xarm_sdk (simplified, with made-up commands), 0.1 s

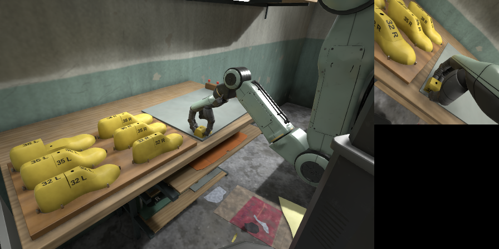R 396 168 31, -2 -2 -100, 84 54 -3, 35, tips 20 28 148, 31 80 150, 8 84 150, -13 48 75. Base. Camera -256 448 444, 83 -28 -48, -31 -95 2
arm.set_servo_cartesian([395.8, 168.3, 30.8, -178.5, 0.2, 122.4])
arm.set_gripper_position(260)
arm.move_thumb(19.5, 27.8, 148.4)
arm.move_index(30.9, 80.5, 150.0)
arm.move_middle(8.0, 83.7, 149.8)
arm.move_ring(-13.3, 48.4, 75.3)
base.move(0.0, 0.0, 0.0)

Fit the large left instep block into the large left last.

arm.set_servo_cartesian([396.4, 168.7, 53.0, -178.5, 0.2, 122.4])
arm.set_gripper_position(150)
arm.move_thumb(22.4, 53.3, 141.5)
arm.move_index(28.7, 67.4, 147.0)
arm.move_middle(8.0, 70.6, 145.7)
arm.move_ring(-13.3, 48.4, 73.0)
